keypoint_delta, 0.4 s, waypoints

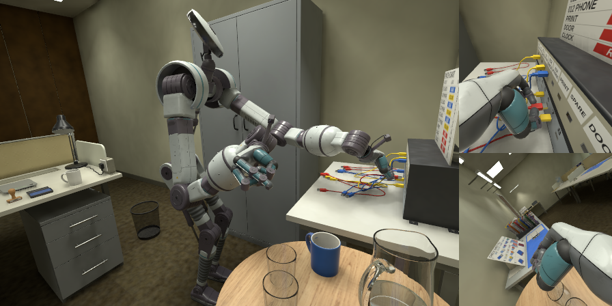R 75 209 502, 38 34 -86, -92 0 -40, 0, tips 30 55 100, 26 60 154, 8 54 93. L 668 385 908, 49 82 -28, -49 0 -87, 1, tips 24 -43 133, 27 -72 135, 9 -55 79. Base. Camera 1251, -2 24 97, 100 7 0

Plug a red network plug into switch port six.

R501500500t500501500i500499500m500500500 L521520509493511517487510510t503481490i504518489m500500500 B500500500
